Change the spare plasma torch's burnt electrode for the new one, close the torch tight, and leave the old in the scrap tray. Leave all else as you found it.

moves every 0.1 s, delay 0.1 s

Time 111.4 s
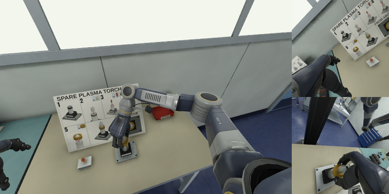C539 R477626325500600500457500410036t514522624i524573625m506572625r490543556l478542551e558574329 L399600289500600500528500404096t515512623i521394624m504394625r487393622l472396602e388601210

Rt500498500i500502500m500502500
Rt500498500i500503500m500503500
hold
Ri500501500
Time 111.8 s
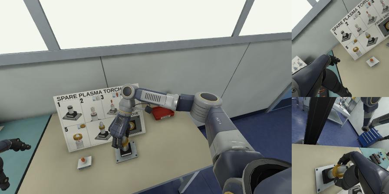C539 R477626325500600500457500410042t514519624i524576625m506576625r490543556l478542551e558574329 L399600289500600500528500404096t515512623i521394624m504394625r487393622l472396602e388601210

Rt501499500r500498502l500499502
R501499499r500497504
R501495499r500498506l501498505e500493501
R501489499m501500500r500499505l500499503
R502486499l501499505
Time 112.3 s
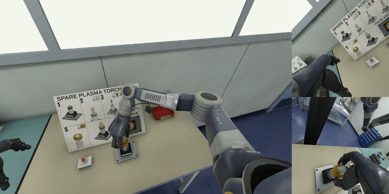C539 R477624325500600500457500410043t515519624i524576625m506576625r490540561l478540555e558572330 L399600289500600500528500404096t515512623i521394624m504394625r487393622l472396602e388601210

R502487499r500500502l501499504
R501491500r500500502
Rr500500502
R501499499r500500502
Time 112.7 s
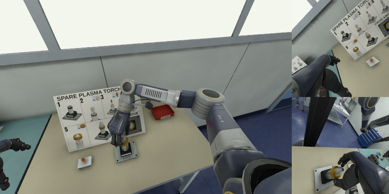C539 R477620325500600500457500410043t515518624i524576625m507576625r490540564l479539559e558570330 L399600289500600500528500404096t515512623i521394624m504394625r487393622l472396602e388601210

hold
Rt500501500i500499500m500498500
Rt500510500i500490500m500490500
Rt500511500i500488500m500488500
Rt500511500i499488500m500488500
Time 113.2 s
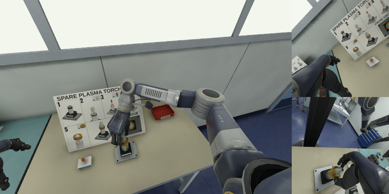C539 R477620325500600500457500410026t515526624i524568625m507567625r490540566l479539559e558570330 L399600289500600500528500404096t515512623i521394624m504394625r487393622l472396602e388601210

Rt500510500i499489500m500495500
Rt500502499i499500500m500498499
Rt501509497i499498498m499495497r500501498l500500498
Rt502516494i499495497m499492496r500500497
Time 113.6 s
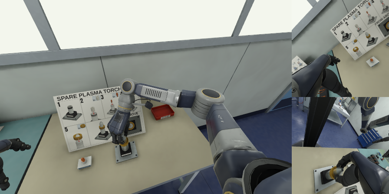C539 R477620325500600500457500410021t515528624i523564625m506564626r490540565l479539559e558570330 L399600289500600500528500404096t515512623i521394624m504394625r487393622l472396602e388601210

Rt501513496i499495498m500494497l501500497
R501492499t501514496i499493498m500492497r500500497
R501482499r500500497l501500498
R501474499t501513496r500500497l500500498
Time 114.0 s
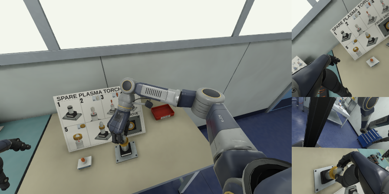C539 R477615325500600500457500410019t515530624i523564625m506564625r491540561l480539555e558569330 L399600289500600500528500404096t515512623i521394624m504394625r487393622l472396602e388601210

R501470499r500500497l500500498e499484501
R504468499500502500500t501515496i499492498m500491497l500500498e505481500
R510468500500505500500t501517495m500490497r499501497l500501498
R522478501500512500500t501520494i499491498m499489496l500501498
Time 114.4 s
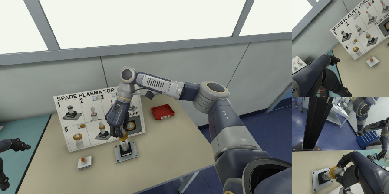C539 R480602325500600500451500413019t515530624i524563625m507564626r490540558l479540553e561562330 L400600289500600500528500404096t515512623i521394624m504394625r487393622l472396602e388601210

R533492501500520500500
R541502501500524500500r500501499l500501499e557502483
R542505501500524501500i498490497e558502478
R540509501500524500500e553505473
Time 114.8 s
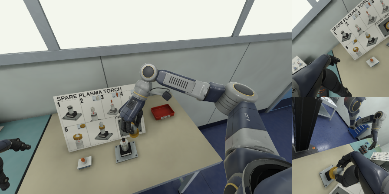C539 R495603326500600500427500432018t515530624i524563625m505564626r490541557l478541551e583562323 L399600289500600500528500404096t515512623i521394624m504394625r487393622l472396602e388601210

R537516501499525500500r500502499l500501499e548508470
R530527501499523500500e541512470
R522538501500520500500e530517474
R513546500500517500500e519522480
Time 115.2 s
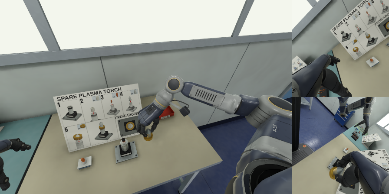C539 R508615327500600500408500461018t515530624i523563625m505564626r490543556l478542551e601568311 L399600289500600500528500404096t515512623i521394624m504394625r487393622l472396602e388602210

R506550500500513500500e510522487
R502547500501510500500
R500541499501508500500
R500531498500505500500
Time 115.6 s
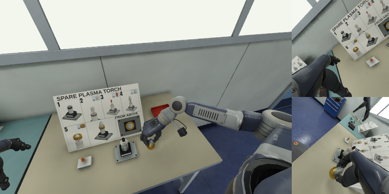C539 R509637327500600500402500478018t515530624i523563625m505564626r490543556l478542551e604577306 L399600289500600500528500404096t515512623i521394624m504394625r487393622l472396602e388601210

R501522499e498509499
R501516499
R500513499
R500508499
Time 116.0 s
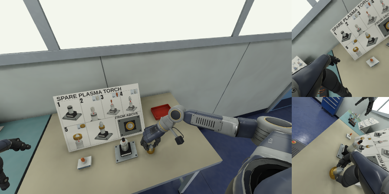C539 R509644327500600499402500479018t515530624i523563625m505564626r490543556l478542551e604581305 L399600289500600500528500404096t515512623i521394624m504394625r487393622l472396602e388601210

hold
Rt500519493
hold
Rt500517494i499492497m500490496
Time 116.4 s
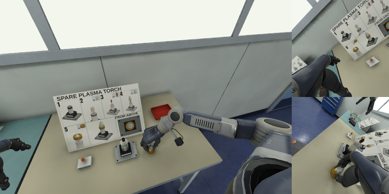C539 R509645327500600500402500479018t514530624i523563625m505564626r490543556l478542551e604582305 L399600289500600500528500404096t515512623i521394624m504394625r487393622l472396602e388601210

Rt501508498i500496499m500495498
Rt501500500i500501500m500501500
Rt501499500i500502500m500502500
Rt501498500i500503500m500503500
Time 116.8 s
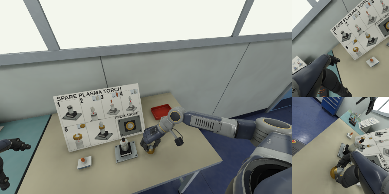C539 R509645327500600500402500479022t514528624i524565625m505565626r490543556l478542551e604582305 L399600289500600500528500404096t515512623i521394624m504394625r487393622l472396602e388601210

Rt500497500i500504500m500504500
Rt500495500i500505500m500505500r500499502l500499501
Rt501497500r500498506l501498505
Rr500499504l500498504
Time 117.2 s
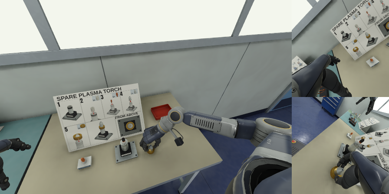C539 R509645327500600499402500479031t514524624i524570625m505570626r490542558l478541552e604582305 L399600289500600500528500404096t515512623i521394624m504394625r487393622l472396602e388601210

Rm501500499r500497504l501499505
Rr500498504l500499504
Rl501499504
R500499500l500500502
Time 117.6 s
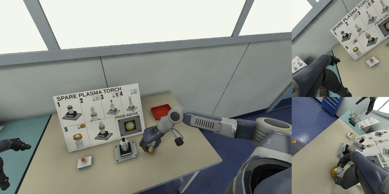C539 R509645327500600500402500479032t515524624i524570625m506570625r490539564l479539558e604582305 L399600289500600500528500404096t515512623i521394624m504394625r487393622l472396602e388601210

R500492500r500501502
R501482499l500500501
R501469499e502483503
R500458499e503476504
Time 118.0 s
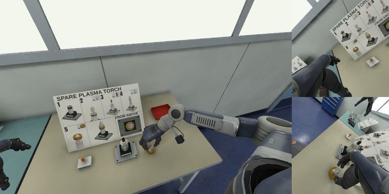C539 R509637327500600500402500479032t515524624i524570625m506570625r490540566l478539560e605578306 L399600289500600500528500404096t515512623i521394624m504394625r487393622l472396602e388601210

R498452499501501500500e501473505
R495451498500503500500e500474505
R486455498499506500500e494473510
R474462498500511500500e487472515
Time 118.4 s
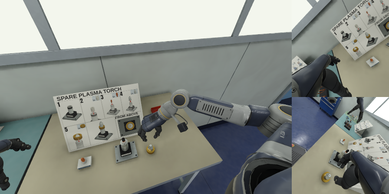C539 R506616327500600500401500484032t515524624i524570625m506570625r490540566l479539560e604566308 L399600289500600500528500404096t515512623i521394624m504394625r487393622l472396602e388601210

R465474497500515500500e478473520
R462487497500517500500e473473521
R461495497500518500500e469474521
R461498497500518501500e464475520
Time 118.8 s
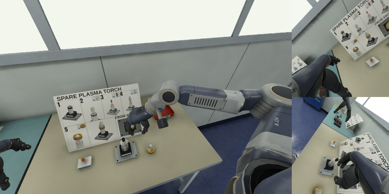C539 R488609326501600500401501512032t515524624i524570625m506570625r490540566l479539560e593553317 L399600289500600500528500404096t515512623i521394624m504394625r487393622l472396602e388601210

R465505497500515501500e467480517
R473514497500512501500
R484520498500508501500
R494522499500504501500
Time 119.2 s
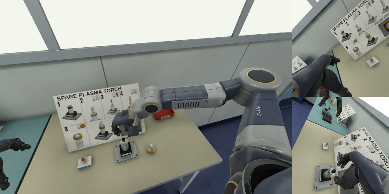C539 R478614325500600500404500526032t515524624i524570625m506570625r490540566l479539560e580548323 L399600289500600500528500404096t515512623i521394624m504394625r487393622l472396602e388601210

R500520500
R501517500
R501511499
R501504499
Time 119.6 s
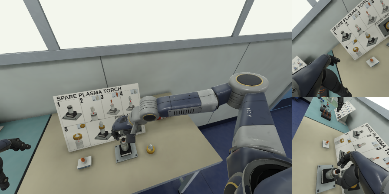C539 R477622325500600500404500528032t515524624i524570625m506570625r490540566l479539560e579553325 L399599289500600500528500404096t515512623i521394624m504394625r487393622l472396602e388601210

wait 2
Ri500499500m500499500
Rt500504500i500495500m500496500
hold
Rt500504500i500495500m500496500
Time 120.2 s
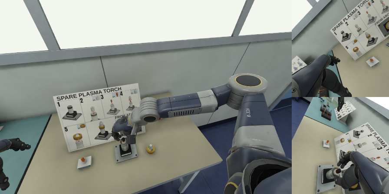C539 R477622325500600500404500528025t515526624i524566625m506567625r490540566l479539560e579553325 L399600289500600500528500404096t515512623i521394624m504394625r487393622l472396602e388601210

Rt500503500i500495500m500496500
Rt500503500i500495500m500496500
Rt500503500i500495500m500496500
Rt500503500i500495500m500496500
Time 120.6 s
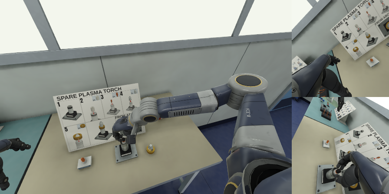C539 R477622325500600500404500528017t515530624i524560625m506562625r490540566l479539560e579553325 L399600289500600500528500404096t515512623i521394624m504394625r487393622l472396602e388601210

Rt500503500i500495500m500496500
Rt500503500i500495500m500496500
Rt500504500i500494500m500496500
Rt500499500i500499499m500496500
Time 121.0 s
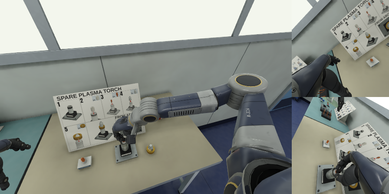C539 R477622325500600500404500528010t515532624i524556626m506558625r490540566l479539560e579553325 L399600289500600500528500404096t515512623i521394624m504394625r487393622l472396602e388601210

Ri499500499m500496500
Rt500499500m500495500
Rt500506499i499496500m500500499
Rt501511497i499494498m500499498r500500498l500500498
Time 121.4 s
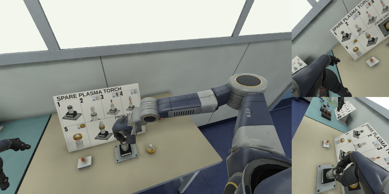C539 R477622325500600500404500528008t515531624i524555626m507554625r490540566l479539560e579553325 L399600289500600500528500404096t515512623i521394624m504394625r487393622l472396602e388601210

Rt501514497i499493498m499497498r500500497l501500497
R501493499t501510497e499491499
R501484499r500500497l501501497e500488498
R502477500r500500497e502489497
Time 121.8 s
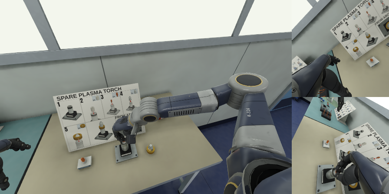C539 R477619325500600500404500528006t515534624i524555626m506555625r490540562l479539557e579550324 L399600289500600500528500404096t515512623i521394624m504394625r487393622l472396602e388601210

R504474502r500500497l500500498e506487495
R513477511501503501500r500500497l500500498e514490491
R523482522503505502500
R531487530504507502500r500501497l500501498
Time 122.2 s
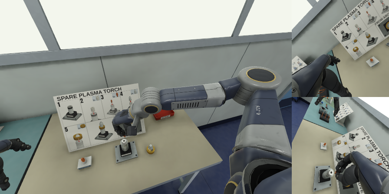C539 R482609331498600502405498531006t515534624i524555626m506554625r491540559l479540554e586546320 L399600289500600500528500404096t515512623i521394624m504394625r487393622l472396602e388602210

R535492534504508502500e533517483
R536496535504508502500e531523483
R535498535504508502500r499501499l500501499e525514483
R534500536505508502500e519507484
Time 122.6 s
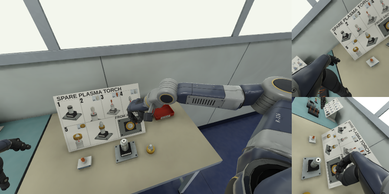C539 R495607344496600508409493541006t515534624i524555626m506554625r491541557l479541552e599553312 L399600289500600500528500404096t515512623i521394624m504394625r487393622l472396602e388601210

R533503537505508502500e516509486
R532505537505508502500i498493497r500502499l500501499e512512489
R531508537505508502500e511512490
R530511537505508501500e506513494
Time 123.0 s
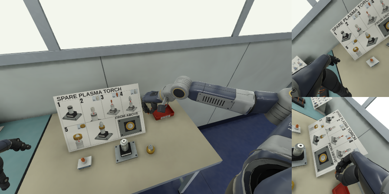C539 R511610364494598516416486552006t515534624i524555626m506554625r490543556l478542551e606558307 L399600289500600500528500404096t515512623i521394624m504394625r487393622l472396602e388602210

R528513537505508501500e505515496
R527514537505508501500e502514499
R528515537505509501500t501510497e501512499
R526518535505508501500t501512497i498492497m500496498e499515501
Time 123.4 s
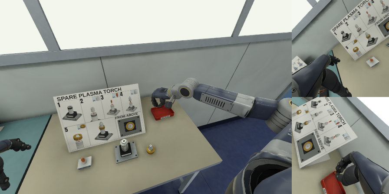C539 R523616381495597523423481561006t515534624i524555625m506554625r490543556l478542551e607563305 L399600289500600500528500404096t515512623i521394624m504394625r487393622l472396602e388601210

R524519533505507501500
R518525524503506501500
R512530515502504500500t502513496i498491497
R505527507502502500500
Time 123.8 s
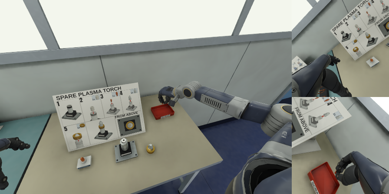C539 R530624392496596528429477566005t514534624i524555626m506554625r490543556l478542551e606571306 L399598289500600500528500404096t515512623i521394624m504394625r487393622l472396602e387600210

R502521502t501510497i499492497m500497498e496511501
R500512499t501508497i499493497e497504501
hold
Ri498494498m500497499
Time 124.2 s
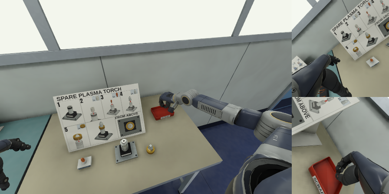C539 R531634393496596529429476567006t514533624i524554625m506554624r490543556l478542551e605576306 L399600289500600500528500404096t515512623i521394624m504394625r487393622l472396602e388602210

hold
hold
hold
hold
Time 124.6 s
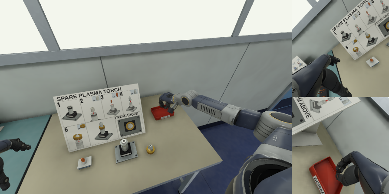C539 R531634393496596529429476567006t514534624i524554626m506554625r490543556l478542551e605575306 L399600289500600500528500404096t515512623i521394624m504394625r487393622l472396602e388602210

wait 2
R500506499
R499514499
R499518499
R500518499
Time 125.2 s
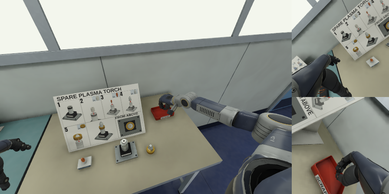C539 R531639393496596529429476567006t514534624i524554626m506554625r490543556l478542551e604579306 L399600289500600500528500404096t515512623i521394624m504394625r487393622l472396602e388602210

R501517498
R501513499
R500506499
R500501499
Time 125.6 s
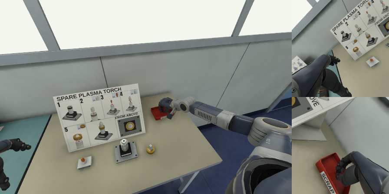C539 R531645393496596529429476567006t514534624i524554626m506554625r490543556l478542551e603582306 L399600289500600500528500404096t515512623i521394624m504394625r487393622l472396602e388602210

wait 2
Rt501505499i499497499m500499499
Rt501500500i500499500m500499500
Rt500498500i500501500m500502500
Rt500497500i500503500m500503500
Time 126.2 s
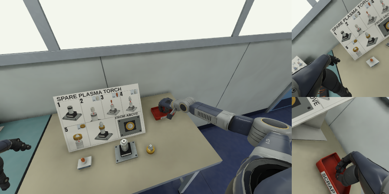C539 R531645393496596529429476567008t515532624i524555626m506555625r490543556l478542551e603582306 L399600289500600500528500404096t515512623i521394624m504394625r487393622l472396602e388602210

Rt500497500i500504500m500504500
Rt500493500i500512500m500510500r500499502l500499501
Ri500511499m500510500r500496504l501498505
Rt500497500r500499505l500499503
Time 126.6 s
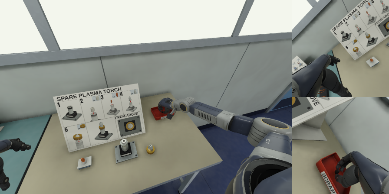C539 R531645393496596529429476567021t514527624i524563626m506563625r490542557l478542552e603582306 L399600289500600500528500404096t515512623i521394624m504394625r487393622l472396602e388602210

Rt501500500r500499503l501498505
Rr500501504l500500503
Rm500501500l500500502
Rr500500503l500500502
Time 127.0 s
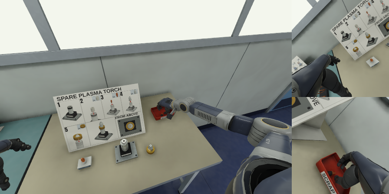C539 R531645393496596529429476567028t515525624i524568625m506568625r490541563l478540557e603582306 L399600289500600500528500404096t515512623i521394624m504394625r487393622l472396602e388602210

R500493499e501493502
R500483499r500500502
R500474497r500500502
R498467494r500499501l501499501
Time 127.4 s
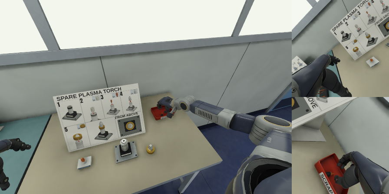C539 R531640393496596529429476567028t515525624i524568625m506568625r490541565l478540559e604578306 L399600289500600500528500404096t515512623i521394624m504394625r487393622l472396602e388601210

R495466486499498500500e506478499
R489470475498496500500e508478496
R485477464498496499500
R481483456497495499500
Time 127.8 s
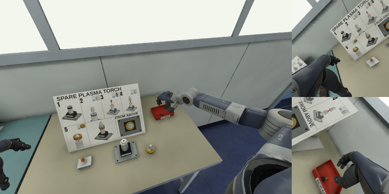C539 R528626385495596528427478565028t515525624i524568625m506568625r490540566l479539560e608569303 L399600289500600500528500404096t515512623i521394624m504394625r487393622l472396602e388601210

R480487453496495499500
R480489453497495499500
R480489453497494500500e504492495
R479489453496494500500e501489499
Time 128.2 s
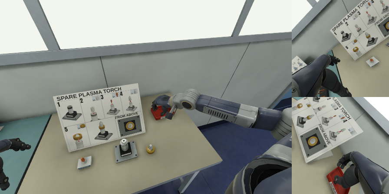C539 R519621365495597523422481560028t515525624i524568625m506568625r490540566l479539560e611566300 L399600289500600500528500404096t515512623i521394624m504394625r487393622l472396602e388601210

R476490455496494499500
R471492457496494499500
R465493461496494499500
R461495465497494499500e474498528
